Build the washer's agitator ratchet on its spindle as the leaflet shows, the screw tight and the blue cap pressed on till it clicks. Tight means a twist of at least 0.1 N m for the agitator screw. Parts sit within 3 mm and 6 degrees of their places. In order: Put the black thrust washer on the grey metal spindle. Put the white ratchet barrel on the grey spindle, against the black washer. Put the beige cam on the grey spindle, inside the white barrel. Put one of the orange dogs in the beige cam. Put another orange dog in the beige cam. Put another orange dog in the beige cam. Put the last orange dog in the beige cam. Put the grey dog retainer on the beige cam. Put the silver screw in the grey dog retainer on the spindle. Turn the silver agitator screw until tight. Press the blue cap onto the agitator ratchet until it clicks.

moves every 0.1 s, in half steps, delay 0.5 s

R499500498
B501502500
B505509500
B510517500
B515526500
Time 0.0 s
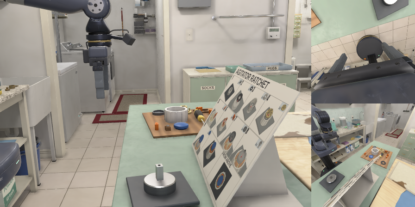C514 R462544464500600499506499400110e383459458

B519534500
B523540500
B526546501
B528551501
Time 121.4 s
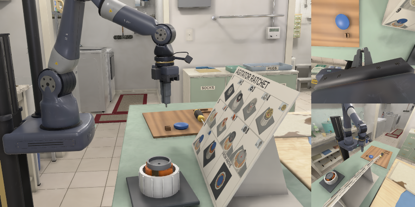C514 R507564512500600501552500414010e438464535

R488502374498444501500
R489502372498444501500
R490502374498444499500
R488502374498442499500
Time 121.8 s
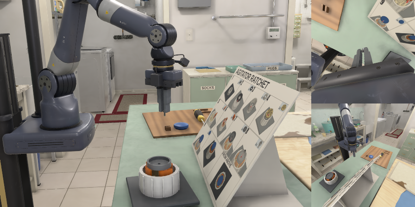C514 R505565484500600501583501444010e441467523

R489502378498444499500
R490506390498452499500
R490512411498460501500
R492524446498474501500
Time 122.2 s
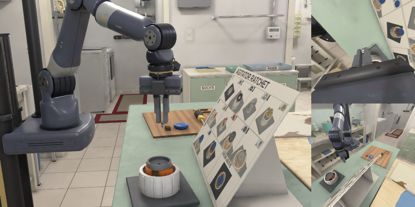C514 R502565456500600501598501482010e445475509

R498532478
R499520496498498499500
hold
R499498502500500500500
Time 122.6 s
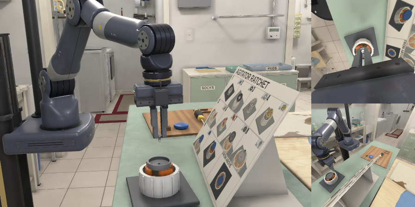C514 R500566430500600500597500523010e448488493

hold
R501500502
hold
hold
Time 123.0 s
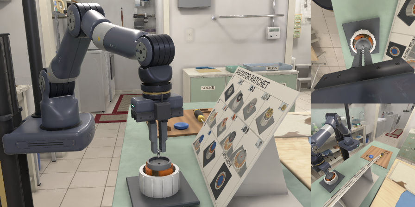C514 R499571422500600500594500534010e449494488

R499498502
R499498504
hold
hold
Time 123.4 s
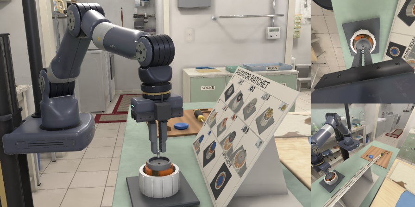C514 R499571422500600500594500534010e450494488

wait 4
R498500501
R498504501
R499508502
R497510503
R497510503
R498508501
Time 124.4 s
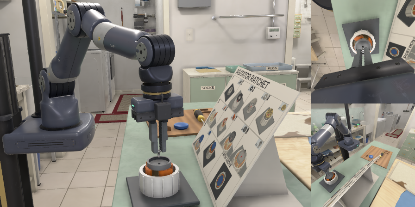C514 R500571422500600500594500534010e450494488

R498508501
R498510501
R499510502
R499498502
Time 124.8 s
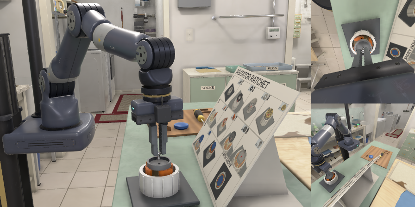C514 R499573422500600500594500534010e450494488

hold
hold
hold
hold
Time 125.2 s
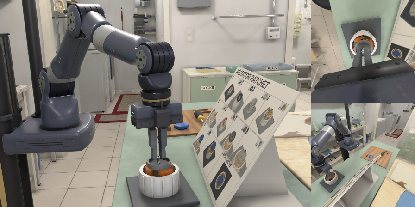C514 R499575422500600500594500534010e450495487

hold
R501490502
R501482502
R498484501
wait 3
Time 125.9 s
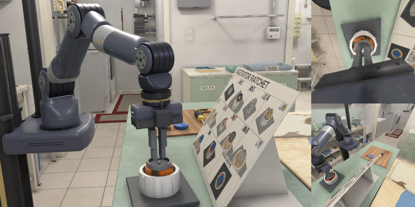C514 R499575422500600500594500534010e450494487

hold
hold
hold
R501502502
R501506502
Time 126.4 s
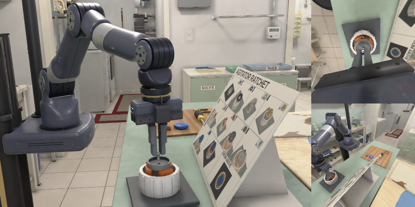C514 R499573422500600500594500534010e450494488

R501508502
R499508502
R499508502
R499508502
R499508502
R498508501
R498508501
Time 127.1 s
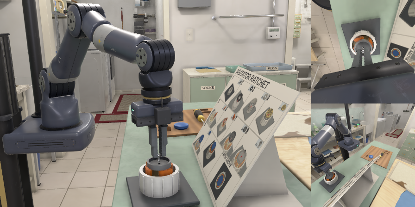C514 R499574422500600500594500534010e450494487

R499508502
R497504503
hold
R499498502500500500500
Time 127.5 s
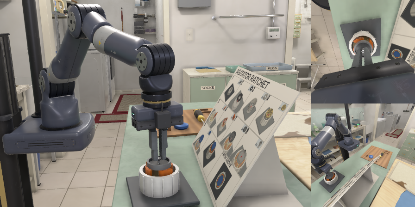C514 R499576423500600500594500534010e450495487

hold
hold
hold
hold
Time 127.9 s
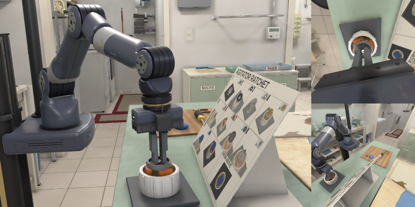C514 R500578422500600499594500534010e450495487

hold
R499498502502546499500
R497498503502590499500
R499498502502606499500
R499498502502606501500
R499498502502606499500
R499498502502606499500
R499498502502608499500
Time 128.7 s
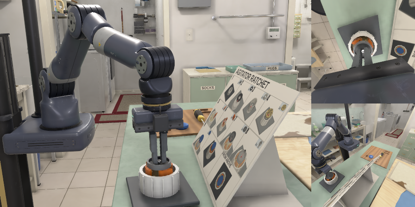C514 R500578422500600500599500511010e450495487

R499498502502608499500
R499498502502608501500
R499498502502606501500
R499498502502606501500
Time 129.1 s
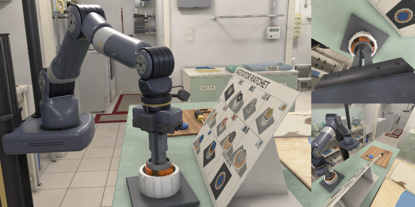C514 R499578422500600500577500436010e450495487

R498500501502606499500
R498500501502608499500
R498500501502608499500
R498500501502608499500
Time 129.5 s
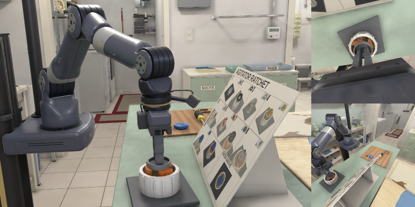C514 R499578422500600500504500400010e450495487

R498500501501608502500
R498500501501606502500
R498500501500608500500
R498500501500608500500
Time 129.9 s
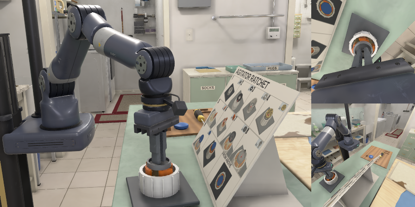C514 R499578423500600500431501428010e450495487

R498500501502608499500
R498500501502606499500
R498500501501606502500
R498500501501608502500
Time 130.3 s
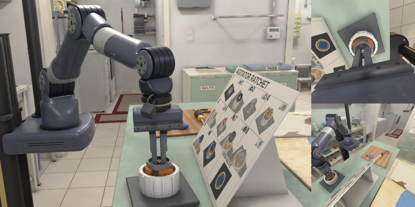C514 R500578423500600500400500501010e450496487

R498500501502608501500
R496500501502608501500
R496500501501606502500
R496500501501608502500
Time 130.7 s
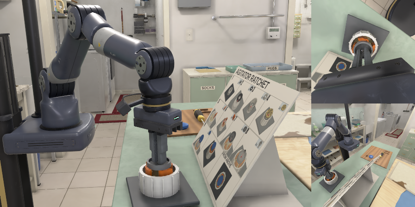C514 R500578423501600501433500574010e450495487

R496500501501598502500
R496500501500562500500
R496500501500522500500
hold
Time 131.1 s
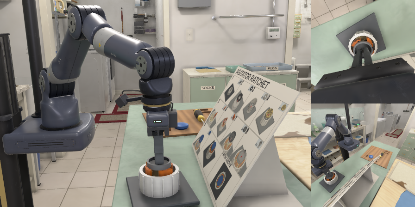C514 R500578422500600501509499600010e450496487

hold
R498498501
hold
hold
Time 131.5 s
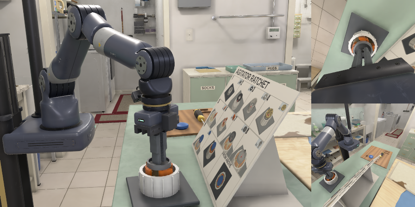C514 R500578422501600500562499579010e450495487

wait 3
R498498501500500500500
hold
R498498501500500500514
R498498501500500500507
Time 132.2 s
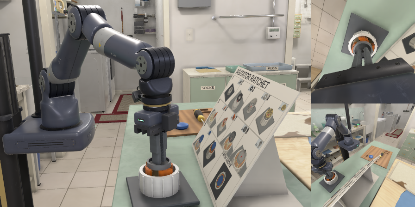C514 R500578422500600500562499579010e450496487

hold
hold
R499498502500490500500
R499500502498450501500
